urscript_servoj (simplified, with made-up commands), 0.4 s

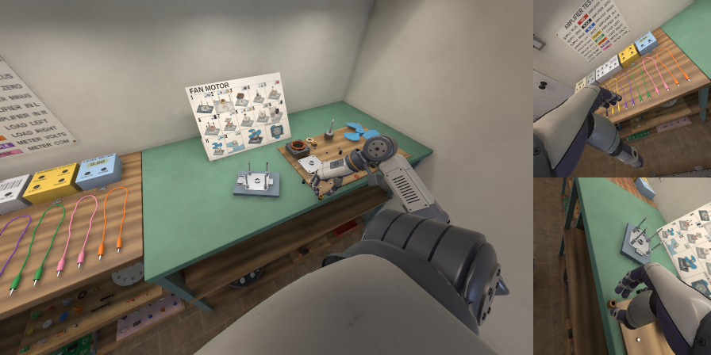R joints -31 43 50 123 85 -89 -40, 314 -437 44, -1 1 -100, 77 64 0, 23, tips 15 28 124, 24 66 125, 6 66 125, -10 40 67, -21 39 60. L joints 89 97 -51 127 94 -89 31, 380 400 304, 0 0 -100, -100 0 0, 96, tips 15 12 123, 21 -106 124, 4 -106 125, -13 -107 122, -28 -104 102. Torso joints 619. Base. Camera 114 -47 531, 55 -40 -73, -59 -81 0
right: servoj([-0.5400, 0.7418, 0.8751, 2.1513, 1.4798, -1.5581, -0.7017])
right: rq_move(193)
right: set_thumb([0.015, 0.028, 0.124])
right: set_index([0.024, 0.066, 0.125])
right: set_middle([0.006, 0.066, 0.125])
right: set_ring([-0.010, 0.040, 0.067])
right: set_little([-0.021, 0.039, 0.060])
left: servoj([1.5585, 1.6889, -0.8900, 2.2099, 1.6447, -1.5490, 0.5467])
left: rq_move(0)
left: set_thumb([0.015, 0.012, 0.123])
left: set_index([0.021, -0.106, 0.124])
left: set_middle([0.004, -0.106, 0.125])
left: set_ring([-0.013, -0.107, 0.122])
left: set_little([-0.028, -0.104, 0.102])
set_torso([0.619])
set_base([0.000, 0.000, 0.0000])

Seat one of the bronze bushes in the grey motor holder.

right: servoj([-0.5489, 0.7141, 0.8420, 2.1337, 1.4489, -1.5280, -0.7416])
right: set_thumb([0.015, 0.027, 0.124])
right: set_middle([0.007, 0.066, 0.125])
right: set_ring([-0.010, 0.039, 0.066])
right: set_little([-0.021, 0.039, 0.059])
set_base([0.000, 0.000, -0.0002])
